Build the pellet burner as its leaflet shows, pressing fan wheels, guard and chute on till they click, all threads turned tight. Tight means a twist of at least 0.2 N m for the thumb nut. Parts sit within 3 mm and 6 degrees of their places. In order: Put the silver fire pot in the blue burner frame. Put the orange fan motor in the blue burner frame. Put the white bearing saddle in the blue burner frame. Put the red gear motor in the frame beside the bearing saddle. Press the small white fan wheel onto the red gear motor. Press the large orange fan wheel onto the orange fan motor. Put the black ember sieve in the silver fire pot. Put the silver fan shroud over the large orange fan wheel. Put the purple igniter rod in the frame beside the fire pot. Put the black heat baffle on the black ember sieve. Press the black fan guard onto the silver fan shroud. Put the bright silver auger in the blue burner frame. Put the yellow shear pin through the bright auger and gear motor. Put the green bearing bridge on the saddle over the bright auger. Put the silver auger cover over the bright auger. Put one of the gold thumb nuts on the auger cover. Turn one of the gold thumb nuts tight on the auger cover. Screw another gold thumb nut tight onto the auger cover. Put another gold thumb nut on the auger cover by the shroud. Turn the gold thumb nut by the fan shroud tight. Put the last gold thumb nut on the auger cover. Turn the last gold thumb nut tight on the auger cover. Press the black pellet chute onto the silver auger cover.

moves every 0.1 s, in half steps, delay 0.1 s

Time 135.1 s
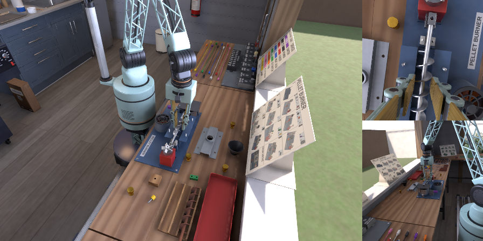C541 R503678448500600500405500530033e460511520

R500506500
R499506502
R499506502
hold
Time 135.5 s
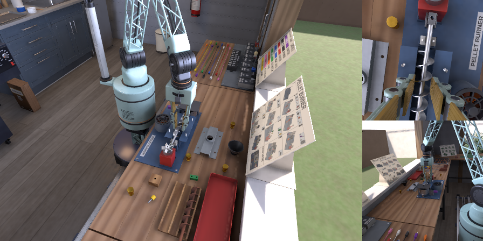C541 R503680448500600499405500530033e460511520

R500502500503500499500
hold
hold
R500504500
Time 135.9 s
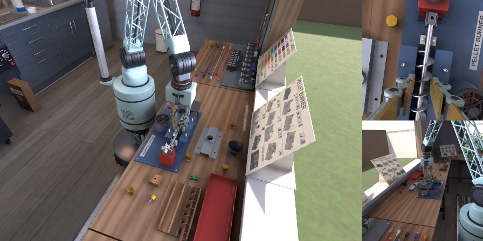C541 R503681448500600500405500530033e460512519

R500510500
hold
R500502500
hold
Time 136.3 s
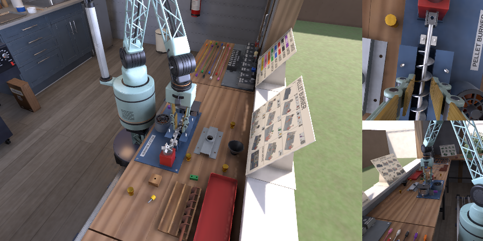C541 R503682448500600500404500530033e461512518

hold
R500500500500500500512
hold
hold
hold
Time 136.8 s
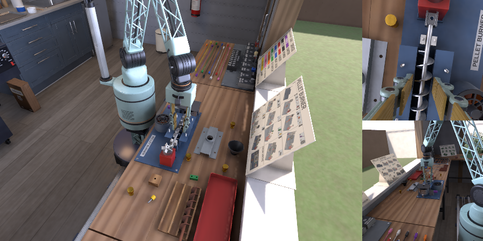C541 R503682448500600500405500530046e461512518

R500490500
R500470500
R497456491
R493456478500502500500
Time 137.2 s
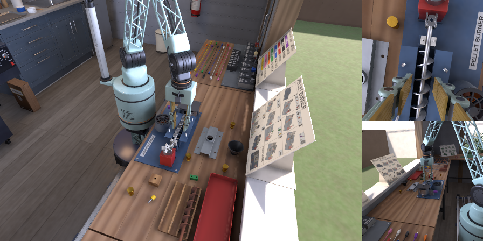C541 R503678448500600500405500530046e460511519

R486462452500506500500
R480468426500510500500
R475470398500512500500
R470470383500512500500
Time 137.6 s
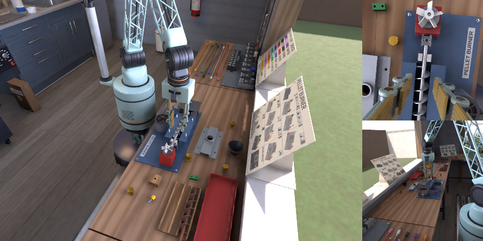C541 R499670436500600500406500535046e457511519

R468472377499514502500
R466480376498514503500
R468490377496514502500
R467498381494514501500
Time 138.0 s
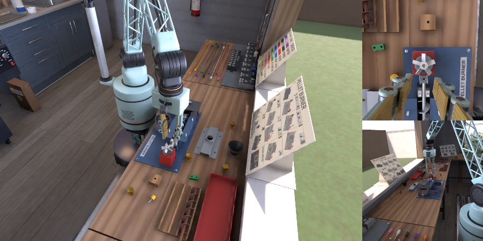C541 R492665411500600501410499543046e454517505

R470512391494512501500
R476530404496510502500
R476550407494510501500
R476568404494510501500
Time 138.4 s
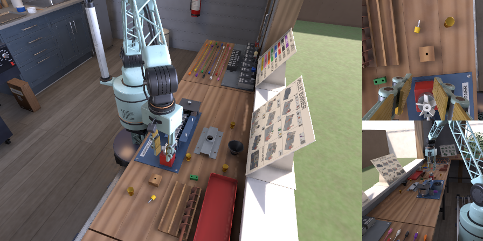C541 R486668389499600501414499551046e453527489

R474576403496512499500
R475576408496510499500
R479566421493508500500
R484556434493508500500
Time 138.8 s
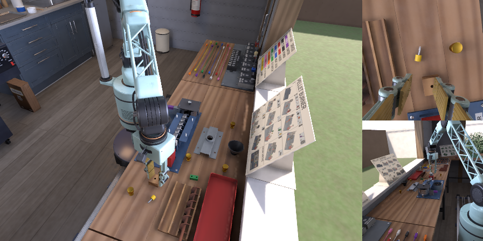C541 R480683370499600502418498557046e453542472

R488546451
R491536467494504501500
R495522482
R500512493
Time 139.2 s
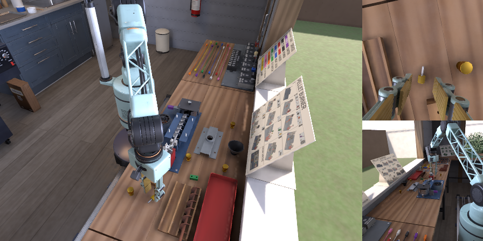C541 R478691361499600500420499561046e453552463

hold
hold
hold
R500510500500498500485
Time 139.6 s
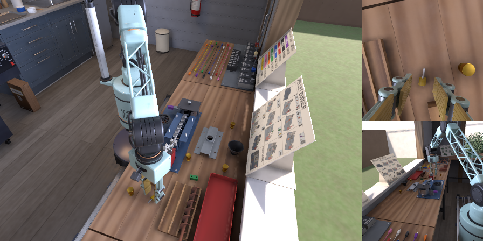C541 R478692360499600499420500561046e453552462

R500522500
R500526500
R500520500
R500512500498500499500
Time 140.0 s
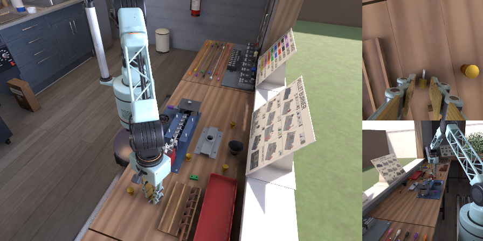C541 R478696360499600499420499560030e453553461

hold
hold
hold
R500500500500500500470
hold
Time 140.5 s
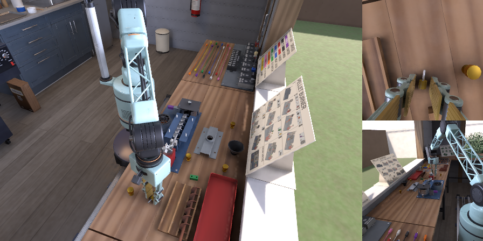C541 R478697360499600498420500560031e453554461

hold
hold
hold
hold
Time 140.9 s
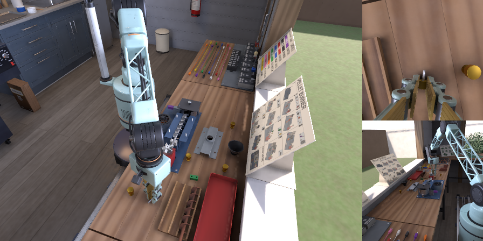C541 R478697360499600498420500560014e453554461

R500498500
R500488500500504500500
R500478500500508500500
R501478498500520500500
R502486497500532500500
